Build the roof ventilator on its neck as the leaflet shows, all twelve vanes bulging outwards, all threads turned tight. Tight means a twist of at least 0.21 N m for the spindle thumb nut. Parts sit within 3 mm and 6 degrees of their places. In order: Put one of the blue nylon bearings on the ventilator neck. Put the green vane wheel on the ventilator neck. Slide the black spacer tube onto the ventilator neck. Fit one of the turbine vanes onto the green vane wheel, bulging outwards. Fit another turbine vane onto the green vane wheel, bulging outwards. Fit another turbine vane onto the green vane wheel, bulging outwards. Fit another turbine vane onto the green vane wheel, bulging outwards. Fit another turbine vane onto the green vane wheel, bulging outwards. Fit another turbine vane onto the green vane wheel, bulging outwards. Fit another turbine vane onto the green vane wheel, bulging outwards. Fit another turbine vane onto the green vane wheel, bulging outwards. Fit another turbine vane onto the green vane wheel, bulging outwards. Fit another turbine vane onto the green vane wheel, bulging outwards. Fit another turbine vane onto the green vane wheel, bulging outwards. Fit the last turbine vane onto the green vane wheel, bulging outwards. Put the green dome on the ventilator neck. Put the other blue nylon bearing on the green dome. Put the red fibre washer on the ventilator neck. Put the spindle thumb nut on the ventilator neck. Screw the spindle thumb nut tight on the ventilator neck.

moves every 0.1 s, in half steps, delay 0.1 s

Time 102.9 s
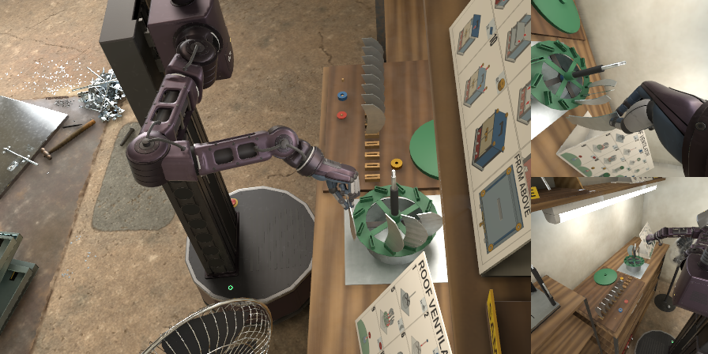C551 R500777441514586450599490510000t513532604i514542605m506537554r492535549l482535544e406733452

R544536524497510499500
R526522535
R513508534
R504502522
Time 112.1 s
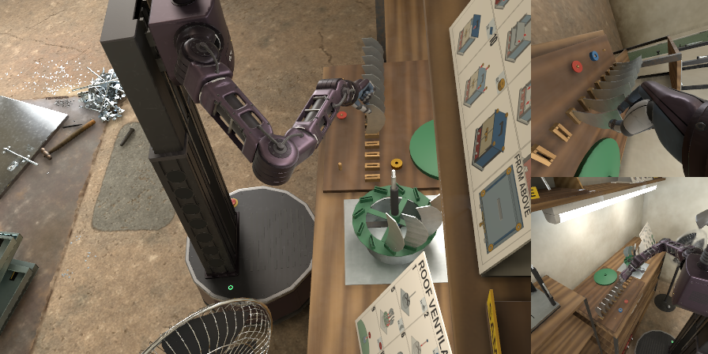C551 R518809542550587495510500599000t513529604i513548606m505536562r492534555l483533550e462760465

Rt500504500i501495499
Rt500504500i500497500
Rt500502499
Rt501506497i501494497m500500498r500500499l500500499
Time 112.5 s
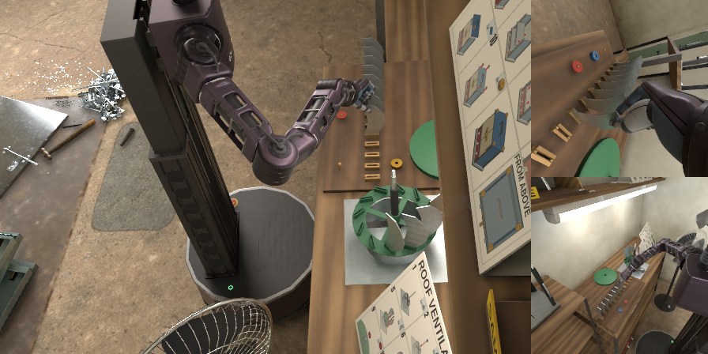C551 R518809542550587495510500599000t513532605i514544606m505536562r492534555l483533550e462760465

Ri502493497m500500497r500500497l500500498
Rt501508498i502492497
Ri501493498m500500497r500500498l500500498
Rr500500498l500500498
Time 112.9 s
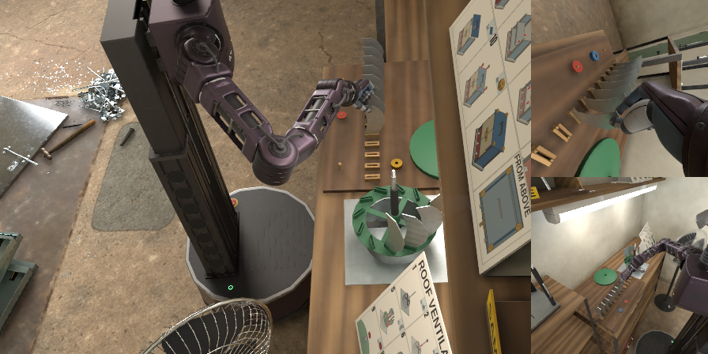C551 R518809542550587495510500599000t513533604i515543605m505536559r492534553l482533548e462760465

Ri500492497m500500497r500500498
hold
R499492503m500500498r500500498l500500498
R499476503
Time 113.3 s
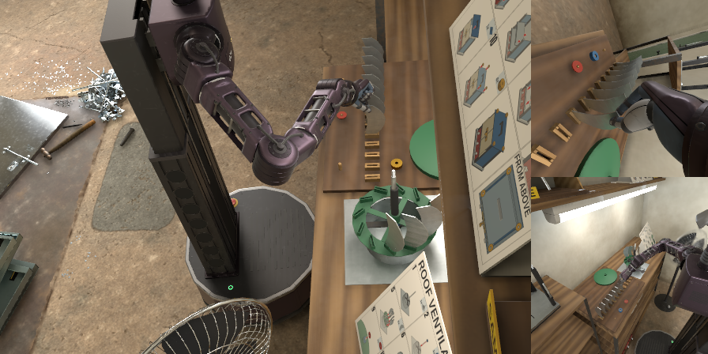C551 R518809542550587495510500599000t513533604i514543605m505536556r492534551l482533546e462760465

R499458492500502500500
R497450475500508500500m500501499r500501499l500501499
R494444451501518502500
R491438426501530504500
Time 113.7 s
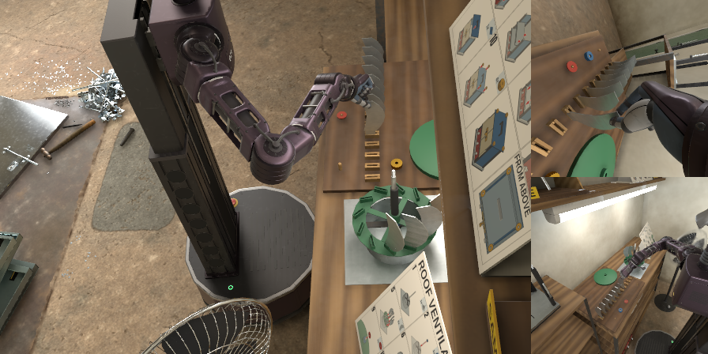C551 R517802539550587494513500599000t513533604i514543605m505537555r492534549l482534544e461756463

R489434406501538504500
R482436393503542503500
R477442385503544501500
R474450382502546499500
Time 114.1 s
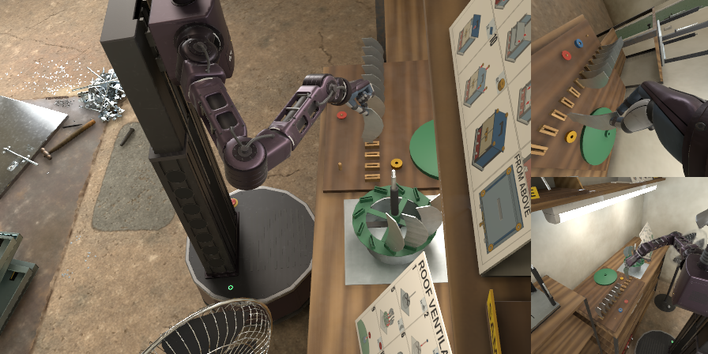C551 R515790520545588484537498593000t513533604i514543605m505537554r492535549l482534544e449748455

R473456380501548497500
R471460380500548496500
R471464387499546496500
R472470395499544496500e418474498
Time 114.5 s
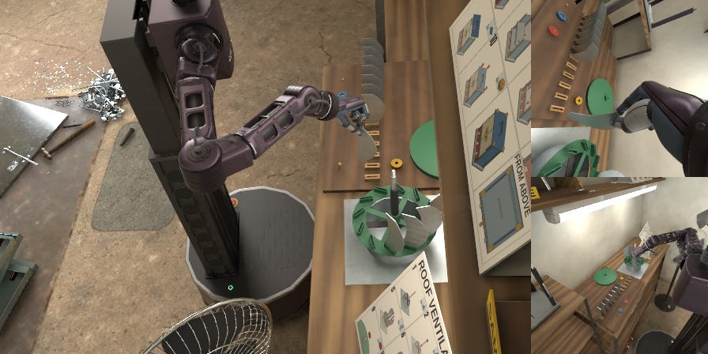C551 R509781496539587472564496577000t513533604i514543605m505537554r492535549l482534544e429740450

R477474408499538496500
R482478419499534496500
R481480417499534496500
R478478404500540496500
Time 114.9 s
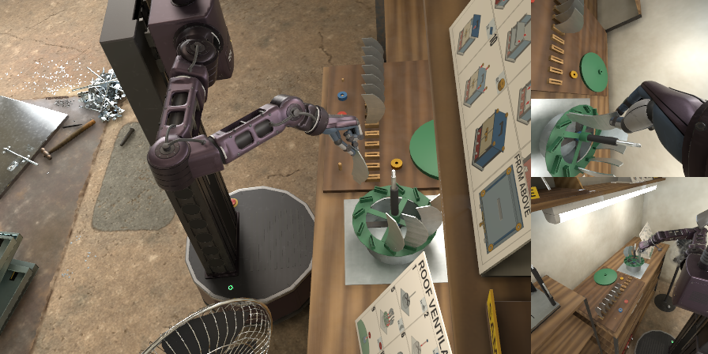C551 R505777478533586462581495559000t513533604i514543605m505537554r492535549l482534544e414735450

R476478387500546496500
R478480376500550496500
R487488378498550494500e476502505
R498502389498548494500
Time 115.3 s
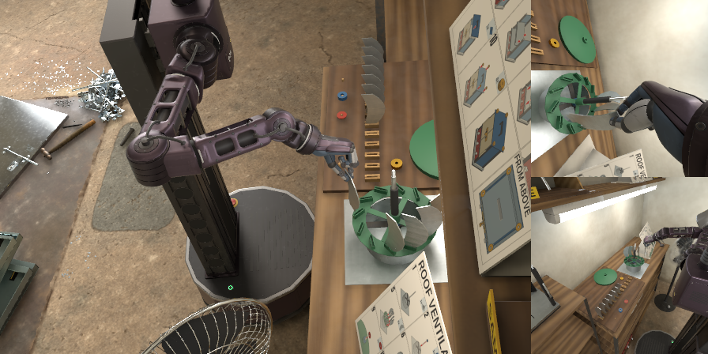C551 R500773456523586454594492532000t513533604i514543605m505537554r492535549l482534544e405732452

R516522414499540496500
R533544442499530498500
R544554476498522501500
R546550504497514499500
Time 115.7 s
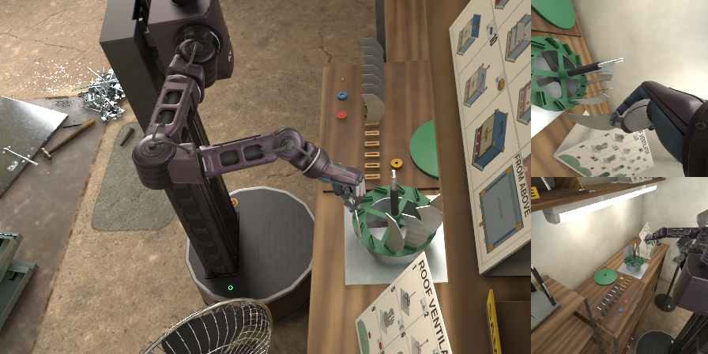C551 R503778440513585450599489507000t513533604i514543605m505537554r492535549l482534544e407734451

R538536526497508499500
R524520534
R512510532
R504504522
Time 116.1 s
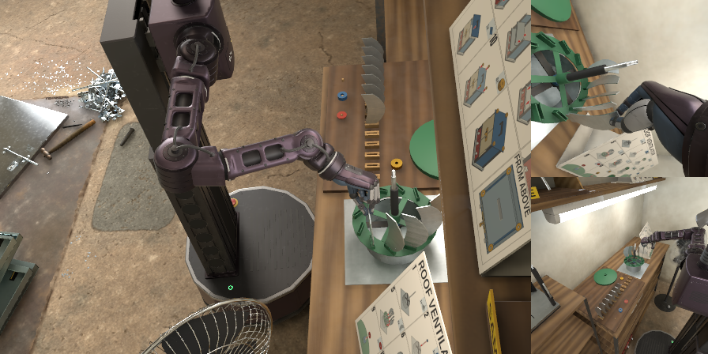C551 R509784443510585448599489502000t513533604i514543605m505537554r492535549l482534544e416737450

hold
R500500506
hold
hold
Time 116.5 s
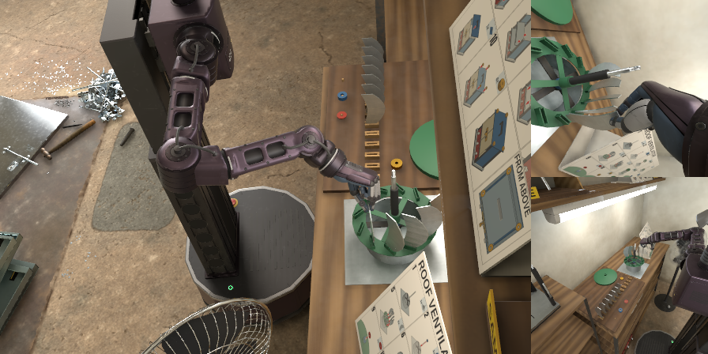C551 R509785445511585448599489502000t513533604i514543605m505537554r492535549l482534544e418737450

hold
hold
R498502501500496500500
R496504500500494500500
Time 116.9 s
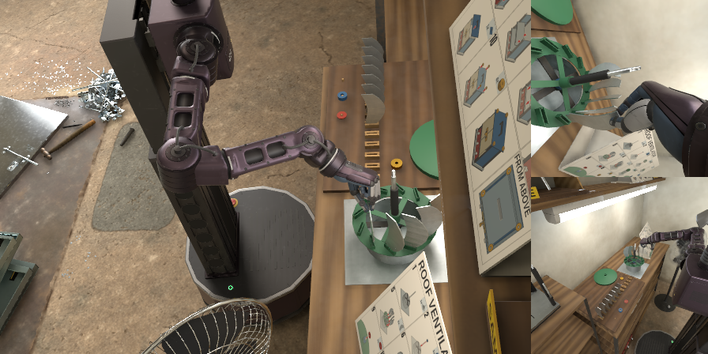C551 R509785445511585448599489503000t513533604i514543605m505537554r492535549l482534544e418737450

R496506500
R497506503
R499508503
R501510504
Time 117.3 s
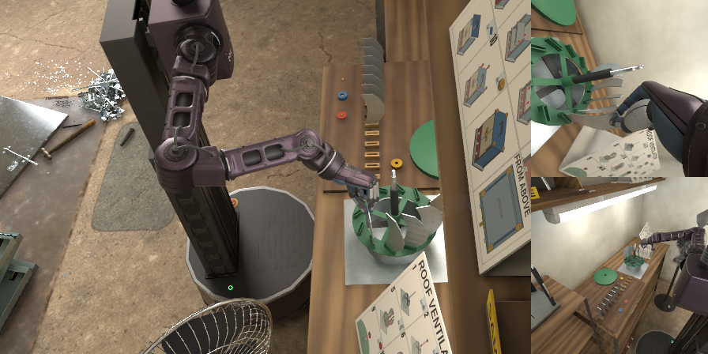C551 R509786445512585448599489505000t513533604i514543605m505537554r492535549l482534544e417737450

R503510501501500502500
R503512503
R503512503501500504500
R505512502500500506500
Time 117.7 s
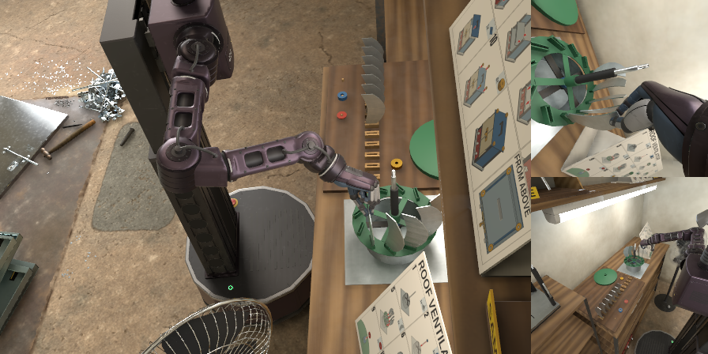C551 R509788445511585449599490505000t513533604i514543605m505537554r492535549l482534544e417737450

R506510500500500506500
R506508500500500506500
R505504502
hold
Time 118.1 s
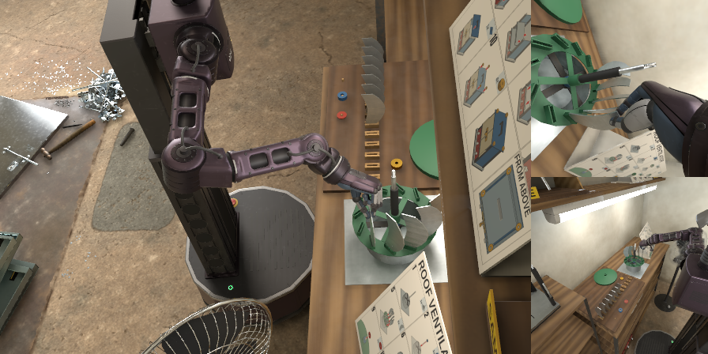C551 R510790445508586449600494505000t513533604i514543605m505537554r492535549l482534544e420738450

hold
hold
R507498502500496500500
R513498501500494500500
R518500497500486500500
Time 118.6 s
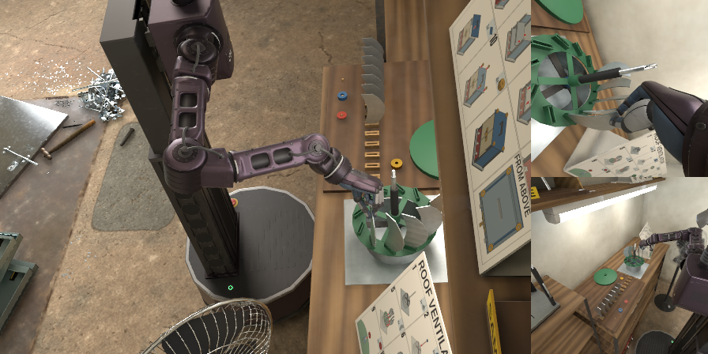C551 R511790445508586450600494506000t513533604i514543605m505537554r492535549l482534544e421738450

R519500495500480500500
R519500493500470500500
R519500493500466500500
R518500491500462500500
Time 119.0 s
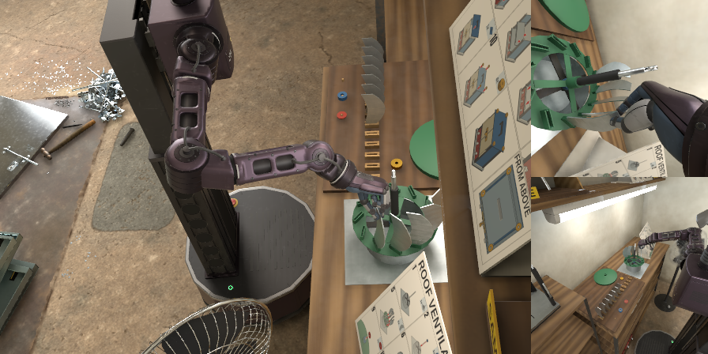C551 R515791443515586451598495521000t512533604i514543605m505537554r492535549l482534544e421738450

R520500490500462500500
R521498492500464500500
R519498495500468500500
R515500499500472500500
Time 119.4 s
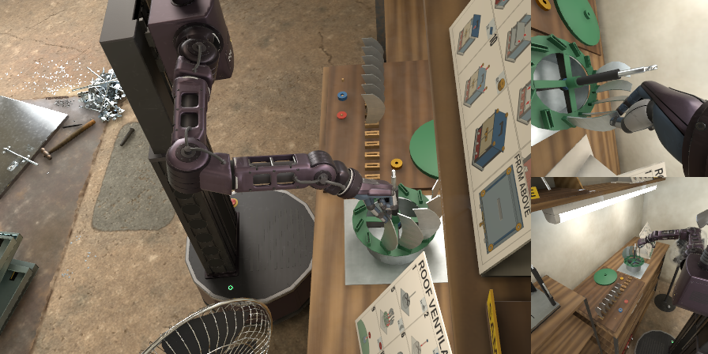C551 R519791441526586457590495544000t512533604i514543605m505537554r492535549l482534544e422738450

R511500500499478498500
R506498500
Rt501506498i501495498
Rt500502499i500498499
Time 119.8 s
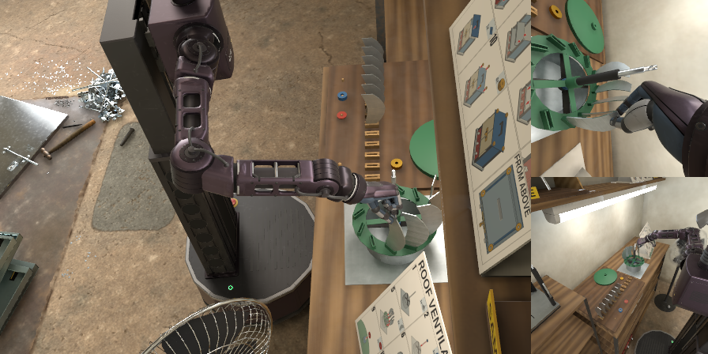C551 R521790441532586460584494554000t512533604i514543605m505537554r492535549l482534544e424739450

Rt500499500i500501500
Rt500497500i500503500
Rt500495500i499505500
Rt501491500i499510500m500499503r500499502l500499503
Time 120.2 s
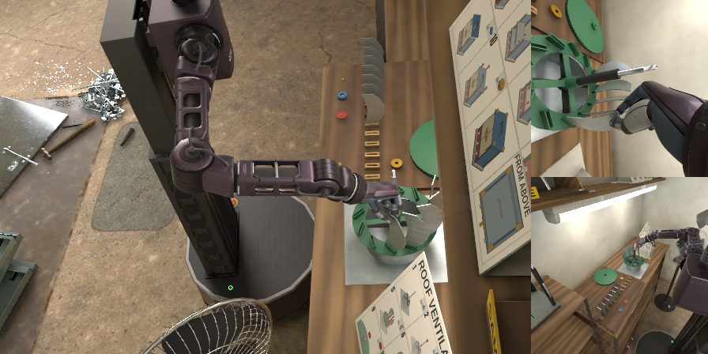C551 R521790441532586460584494554000t512530604i514545605m505537554r492535549l482534544e424739450

Rt500495500i499508500m500499504r500498503
Rt500498500m500500504r500499505
Rm500501503l500500501
Rm500501503r499501503l501499503
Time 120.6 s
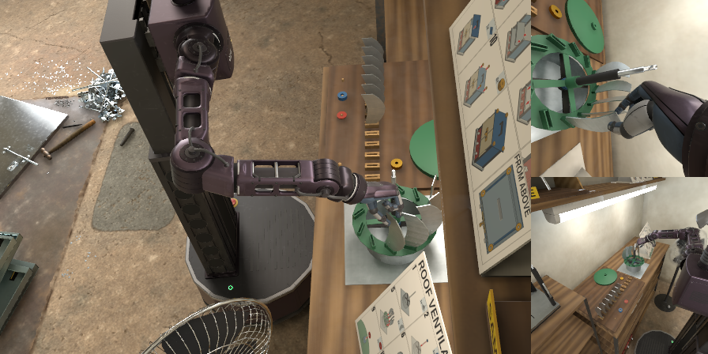C551 R521790441532586460584494554008t512525604i513554605m505537559r492533553l482533547e424739450

Rm500500502
hold
Rm500500501r500500501l500500501
Rm500500501
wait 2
R499482503
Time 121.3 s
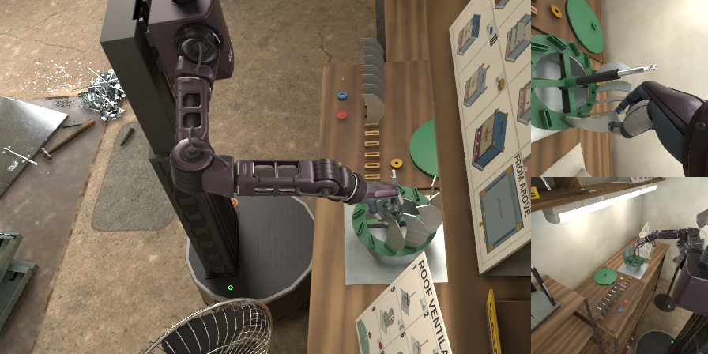C551 R521790441532586460584494554008t512525604i513554605m505537562r491534556l482533550e424739450

R498468505500498500500t500499500i500501500
R491460521500496500500
R481464540500492500500
R469464570499486498500
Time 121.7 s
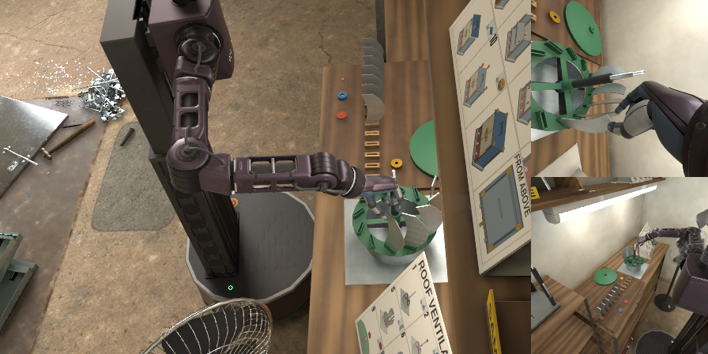C551 R520785443532586461583494555009t512524604i513555605m505537562r491534556l482533550e423738450

R463468594499482496500e457494499
R468476617500480494500e467496502
R479486628502480495500
R492494630503480497500
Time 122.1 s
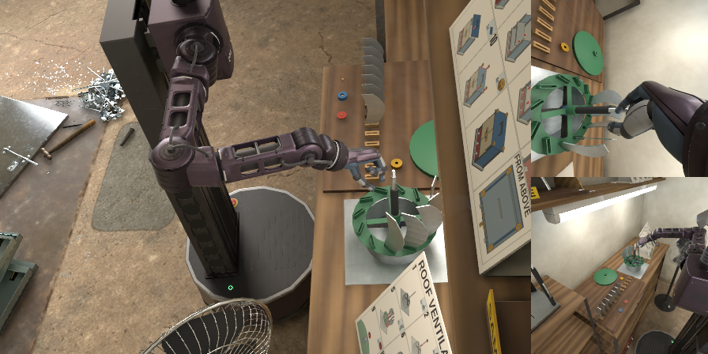C551 R514780461540585464576492565010t512524604i513555605m505537562r491534556l482533550e416736450

R501500620503484497500
R504504599503486497500
R505506584504488499500
R506506581502488499500
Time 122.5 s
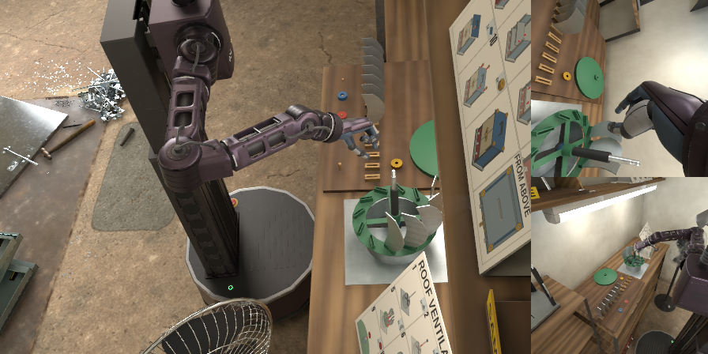C551 R514780482545584470569489572010t512524604i513555605m505537562r491534556l482533550e419737450

R507510591502486499500
R508516610502482499500
R507522624500476500500
R508528632498470501500
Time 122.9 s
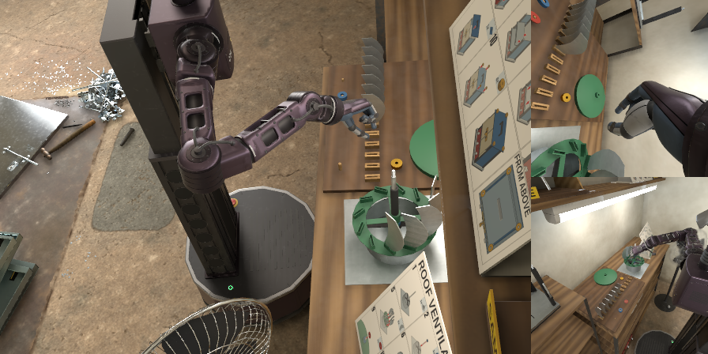C551 R515782500548584476561488578010t512524604i513555605m505537562r491534556l482533550e428740450

R508534632494466502500e599532524
R507542630493462505500
R505544629491458505500
R504550627492456507500
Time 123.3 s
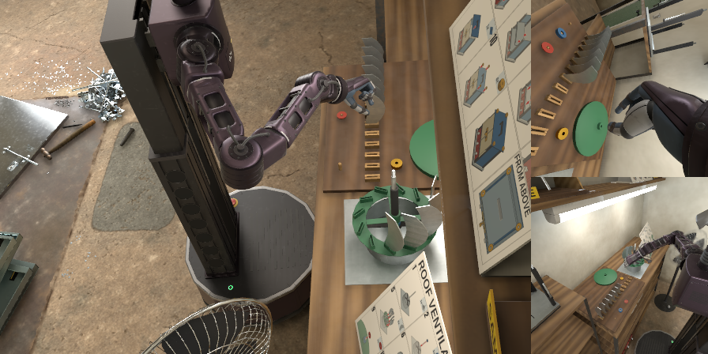C551 R517789525551585484542492591010t512524604i513555605m505537562r491534556l482533550e447746455

R505550623492456507500
R504546606491462505500
R503540585493470505500
R499532552497482503500
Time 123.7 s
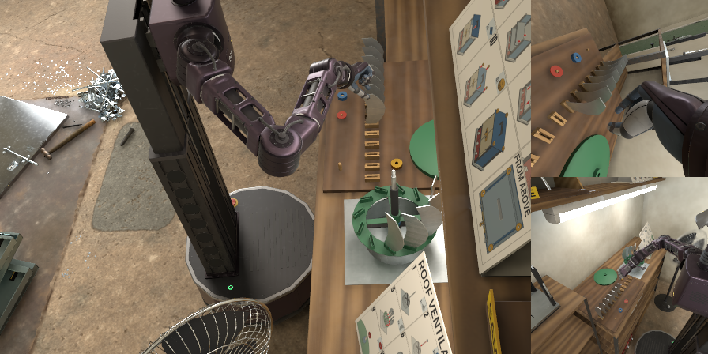C551 R518798547550586493516499599010t512524604i513555605m505537562r491534556l482533550e466753466

R497524527499490503500
R497516510500496500500
R500508504
hold
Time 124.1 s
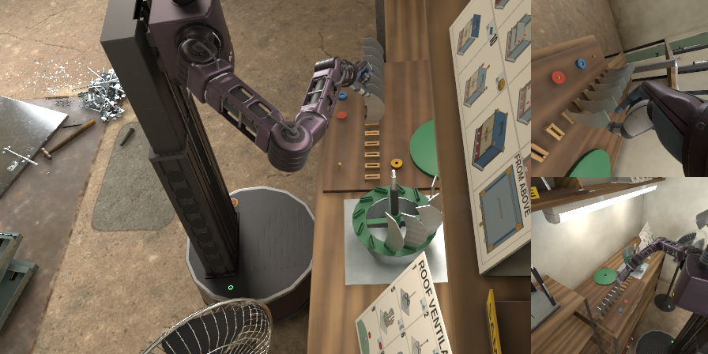C551 R518803552550587495510500600010t512524604i513555605m505537562r491534556l482533550e471756470

hold
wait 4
R496500501
hold
hold
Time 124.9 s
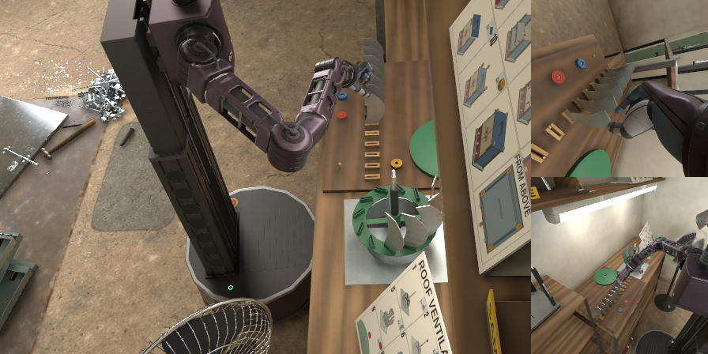C551 R518803552550587495510500600010t512524604i513555605m505537562r491534556l482533550e471757470

hold
R500512500
R500526500t500505500i500495500
R499534498
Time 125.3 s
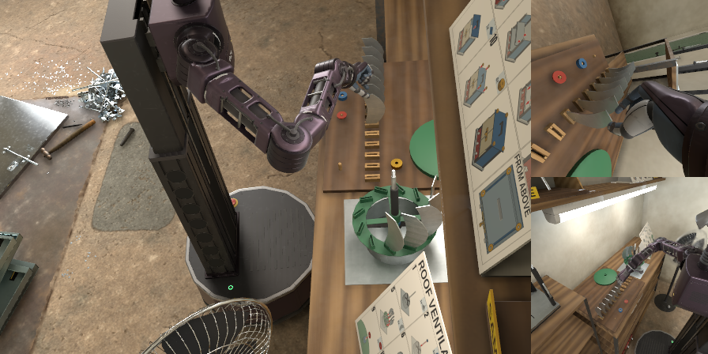C551 R518804552550587495510500600009t512524604i513555605m505537562r491534556l482533550e471757470

R500530500t500505500i500495500
R500520500t500505500i500495500
Rt500504500i500495500
Rt500505500i501495500
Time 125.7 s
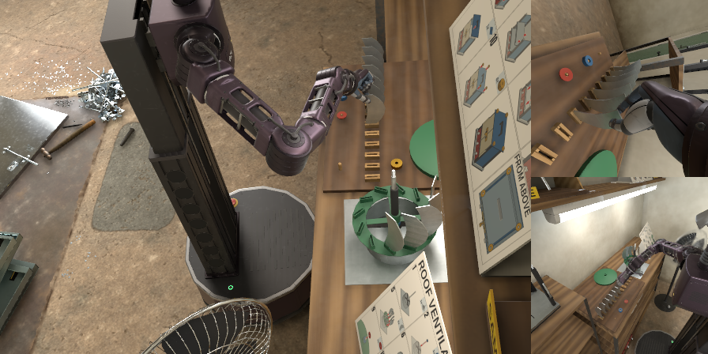C551 R518809551550587495510500600000t512531605i513548606m505537562r491534556l482533550e470760471

Rt500505500i501495500
hold
Rt501504498i501494498r500500499
Rt501507497i501492497m500500497r500500497l500500498
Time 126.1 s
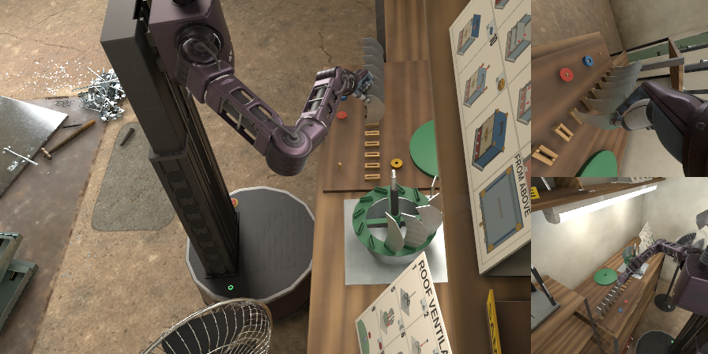C551 R518809551550587495510500600000t512533605i514544606m505537562r491534556l482533550e470760471

Ri501494497l501500498
Rt501511497i501494498l501500498
Rm500500497r500500498l501500498
Rr500500498l500500498
hold
Rm500500498r500500498l500501498
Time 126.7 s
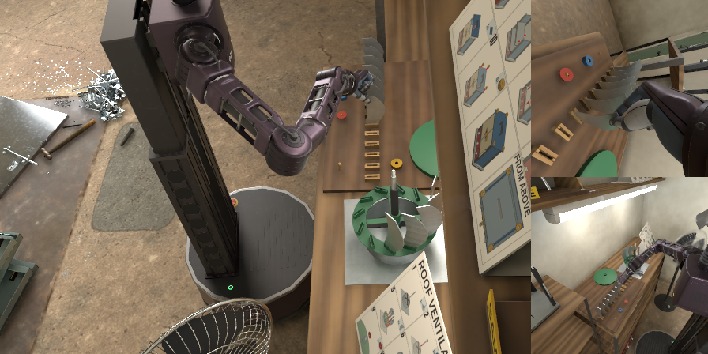C551 R518809551550587495510500600000t513533605i514543605m505537557r492534551l482533546e470760471

R499490503
R499472503
R499456492500502500500m500500499r500501499l500501499e498468488
R499450470500508500500
R497446443501514502500
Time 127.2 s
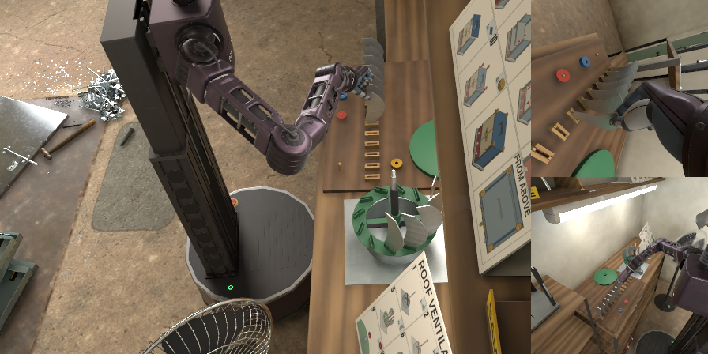C551 R518805551550587495510500599000t513533605i514543605m505537555r492534550l482534545e470757470

R497440413501522502500
R493434393503528501500r500501499
R491436381503536501500
R485440377502540499500
